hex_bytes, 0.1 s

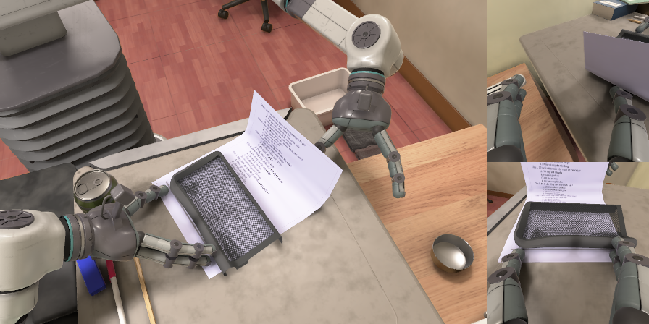R -133 524 293, 71 57 43, 55 -6 -83, 126, tips 0 -76 144, 12 74 147, -12 74 147. L 142 518 355, -21 53 -82, -95 8 30, 126, tips 0 75 145, 12 -74 147, -12 -74 147. Camera 571, -5 79 61, 100 7 0

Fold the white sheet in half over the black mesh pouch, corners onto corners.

800800800800800800000800800800800800800800800800800800800800800800000800800800800800800800800800
